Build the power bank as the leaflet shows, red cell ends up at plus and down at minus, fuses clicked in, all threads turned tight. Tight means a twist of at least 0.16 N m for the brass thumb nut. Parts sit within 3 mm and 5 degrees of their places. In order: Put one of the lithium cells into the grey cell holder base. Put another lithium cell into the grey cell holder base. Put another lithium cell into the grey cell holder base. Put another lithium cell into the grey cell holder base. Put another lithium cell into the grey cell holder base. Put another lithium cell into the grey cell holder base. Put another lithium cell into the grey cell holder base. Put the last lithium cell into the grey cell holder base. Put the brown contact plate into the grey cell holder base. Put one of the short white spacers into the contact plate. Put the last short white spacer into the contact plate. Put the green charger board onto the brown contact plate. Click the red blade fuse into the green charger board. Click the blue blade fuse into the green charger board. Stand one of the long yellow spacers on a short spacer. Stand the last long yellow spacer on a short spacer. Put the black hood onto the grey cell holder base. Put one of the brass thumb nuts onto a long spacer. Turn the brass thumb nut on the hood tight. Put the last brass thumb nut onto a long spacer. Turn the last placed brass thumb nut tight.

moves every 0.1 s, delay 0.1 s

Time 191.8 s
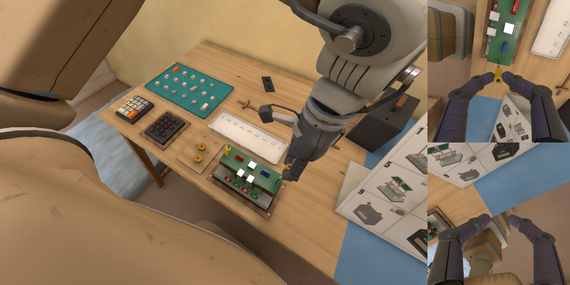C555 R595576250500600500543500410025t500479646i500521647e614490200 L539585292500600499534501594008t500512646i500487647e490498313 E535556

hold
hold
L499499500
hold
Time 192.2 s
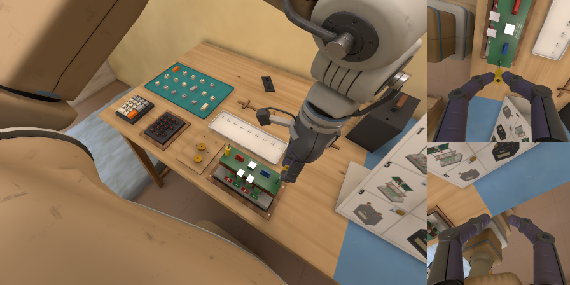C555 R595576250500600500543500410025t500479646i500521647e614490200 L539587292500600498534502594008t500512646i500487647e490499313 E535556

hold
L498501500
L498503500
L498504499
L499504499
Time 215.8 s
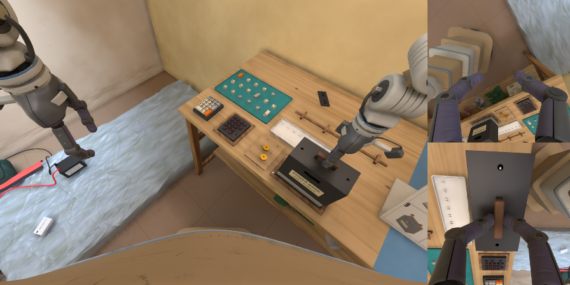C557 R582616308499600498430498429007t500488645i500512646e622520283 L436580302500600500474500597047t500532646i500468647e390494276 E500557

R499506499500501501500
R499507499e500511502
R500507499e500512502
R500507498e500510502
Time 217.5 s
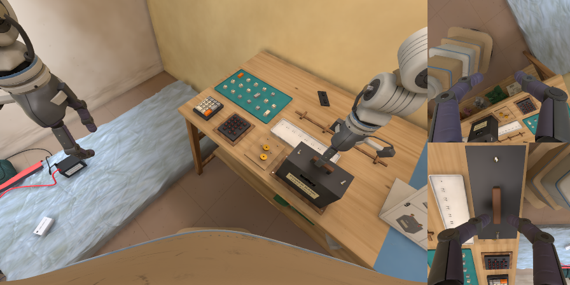C557 R578616311499600499424498435030t500476646i500522647e619522286 L436580302500600500474500597047t500532646i500468647e390494276 E500557

R448505534501533499500
R447512535501534499500
R455524529501530500500
R466536522502523500500e457529517
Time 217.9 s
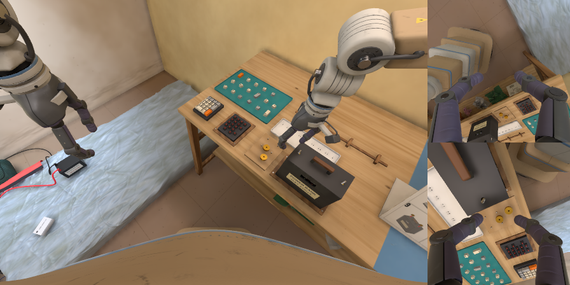C557 R559618325500600499403500475047t500468646i500531647e599524299 L436580302500600500474500597047t500532646i500468647e390494276 E500557

R482543512502513500500e471529511
R493546505
R500546501501501501500
R502543499
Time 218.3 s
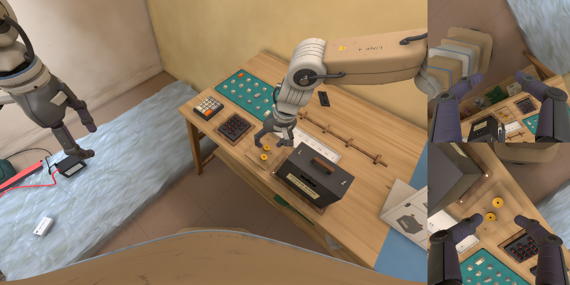C557 R549635331500600499400500497047t500468646i500532647e585536304 L436580302500600500474500597047t500532646i500468647e390494276 E500557

R502531499
R502519499
R501508499501500500500
hold
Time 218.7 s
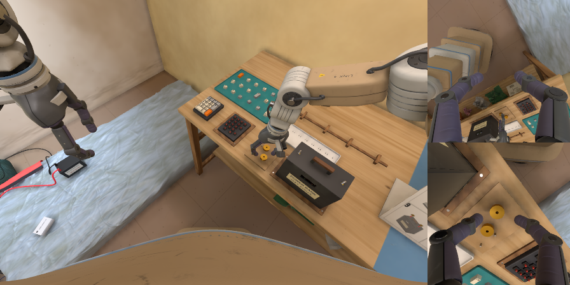C557 R549649331500600499400500497047t500468646i500532647e582546304 L436580302500600500474500597047t500532646i500468647e390494276 E500557

hold
hold
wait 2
R501499498
R502499498
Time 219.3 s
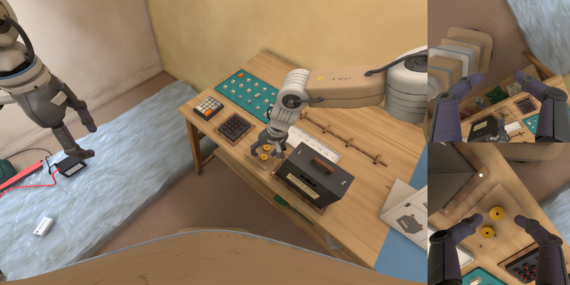C557 R549650331500600500400500497047t500468646i500532647e582547304 L436580302500600500474500597047t500532646i500468647e390494276 E500557

hold
hold
hold
R501501499t500505500i500495500
R501504499
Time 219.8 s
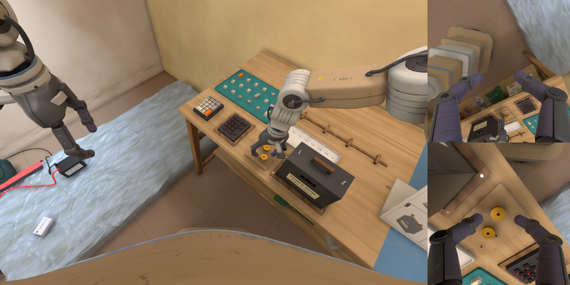C557 R549650331500600500400500497047t500468646i500532647e583547304 L436580302500600500474500597047t500532646i500468647e390494276 E500557

R501508499t500505500i500495500
R501510499t500505500i500494500
R501509498t500505500i500495500
R501505498t500505500i500494500
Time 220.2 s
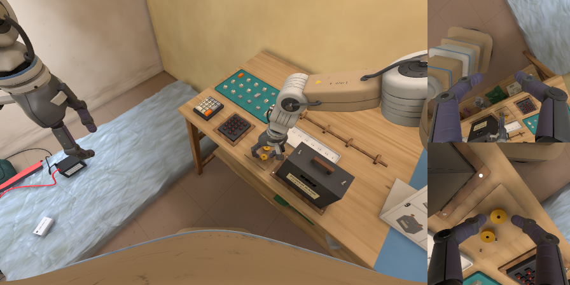C557 R549653332500600500400500497035t500474646i500526647e582549303 L436580302500600500474500597047t500532646i500468647e390494276 E500557

R501502499t500505500i500494500
Rt500504500i500494500
Rt500504500i500494500
Rt500503499i500495498
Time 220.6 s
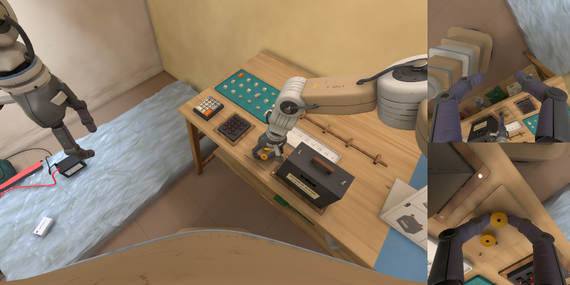C557 R550655331500600500400500497023t500480646i500520647e581551303 L436580302500600500474500597047t500532646i500468647e390494276 E500557

Rt500507497i500489495
Rt500511495i500483492
R500497499t500512495i500483493
R501489498500498500500
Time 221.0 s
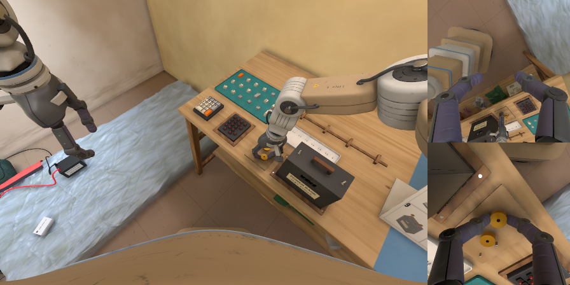C557 R550655331500600500400500497020t500481646i500518646e581551303 L436580302500600500474500597047t500532646i500468647e390494276 E500557

R502478498500495500500
R507459496500485500500
R511444493500473500500e519453500
R516440491500462500500
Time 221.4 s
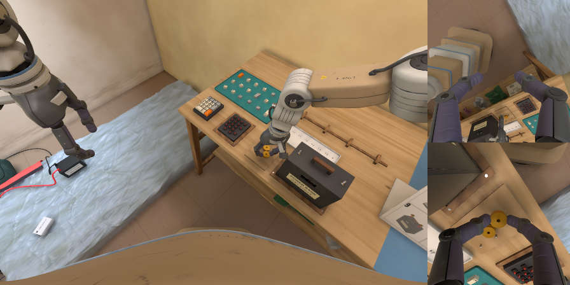C557 R550646331500600500401500487020t500481645i500518646e585544304 L436580302500600500474500597047t500532646i500468647e390494275 E500557

R519445489500455499500
R520458489499451499500
R519472489499450499500
R519477489499450500500
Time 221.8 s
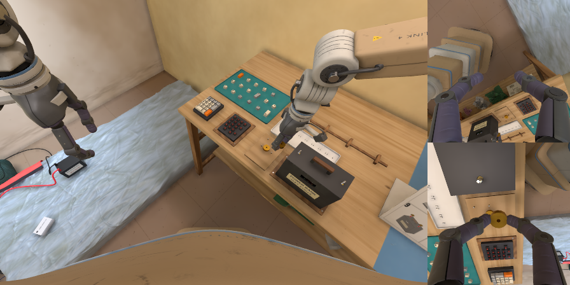C557 R557625327500600501426501432020t500481645i500518646e595525301 L436580302500600500474500597047t500532646i500468647e390494276 E500557

R520479489499451500500e518485489
R519480489499451499500
R518481489500454499500e515489489
R514484491500463500500e515495490
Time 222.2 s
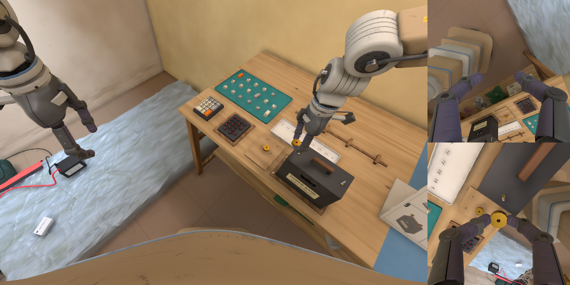C557 R565616323500600500490500401020t500481645i500518646e602517296 L436581302500600500474500597047t500532646i500468647e390494276 E500557

R510489494500473500500
R506495497500485500500
R502501498
R500502498499499500500
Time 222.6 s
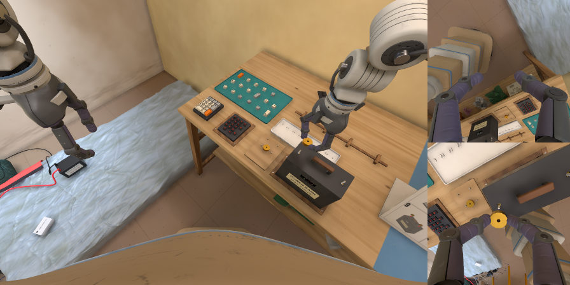C557 R570612321500600501531501405020t500481645i500518646e608515292 L436580302500600500474500597047t500532646i500468647e390494276 E500557

hold
hold
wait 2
R499498499
hold
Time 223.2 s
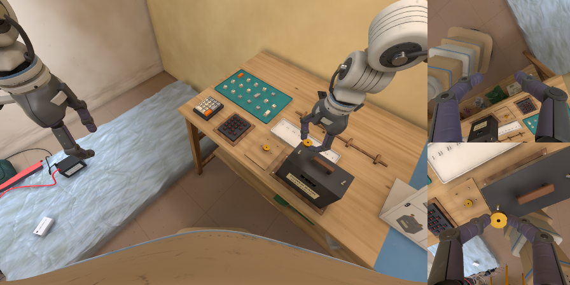C557 R570613321500600500531500405020t500481645i500518646e608515292 L436580302500600500474500597047t500532646i500468647e390494276 E500557

hold
hold
R500502499501500500500
R500505499
R500508499
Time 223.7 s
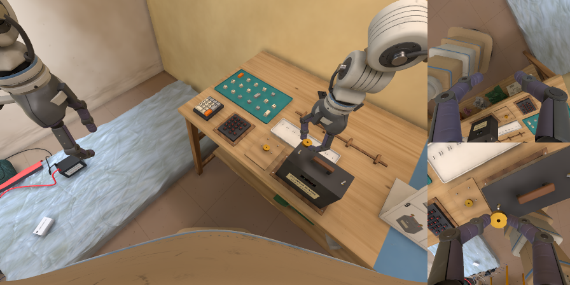C557 R570613321500600500531500405020t500481645i500518646e607515293 L436580302500600500474500597047t500532646i500468647e390494276 E500557

R500510499
R501511498
R501511499501500500500
R500509499
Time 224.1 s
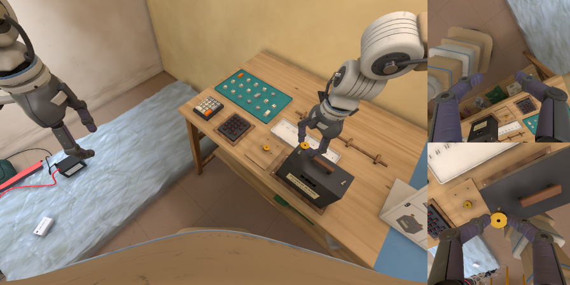C557 R570617321500600500531500405020t500481645i500518646e607518294 L436580302500600500474500597047t500532646i500468647e390494276 E500557

R500506498
R500503499
hold
hold
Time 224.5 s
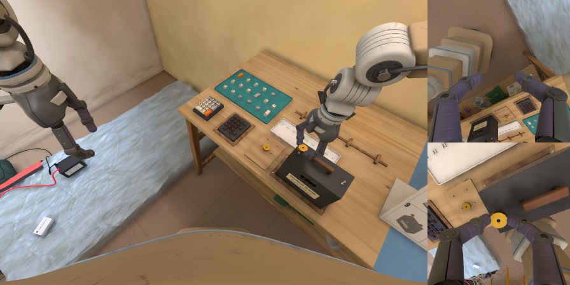C557 R570621321500600501531501405020t500481645i500518646e607520294 L436580302500600500474500597047t500532646i500468647e390494276 E500557

R500498498
hold
hold
R500500499
R500503499
